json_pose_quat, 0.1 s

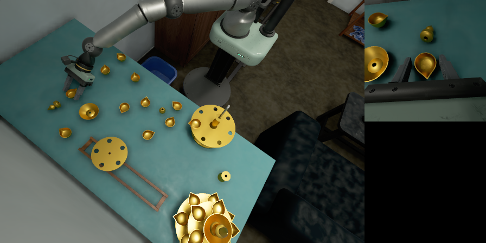R 832 -373 28, 77 -2 -64, -2 -100 1, 55. Camera 968 186 808, -39 -12 -91, -58 80 15
{"arm": {"position": [0.832, -0.373, 0.028], "rotation": [0.008, 0.906, -0.008, 0.423], "gripper": 0.055}}

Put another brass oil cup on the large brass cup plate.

{"arm": {"gripper": 0.007}}
